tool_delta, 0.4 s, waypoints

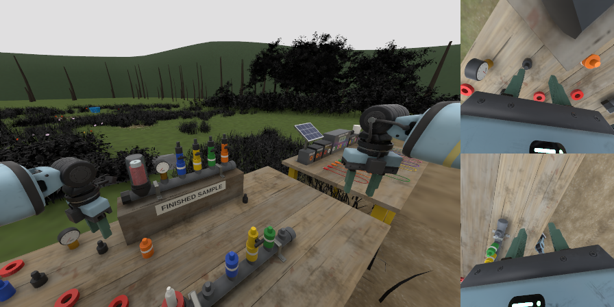R 382 270 385, 1 100 0, 95 -1 -32, 45. L -403 400 356, 2 100 1, 93 -1 -38, 49. Base. Camera 499, 0 37 93, 100 0 0

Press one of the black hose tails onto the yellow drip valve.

R500500500 L498476516501499505500 B500500500
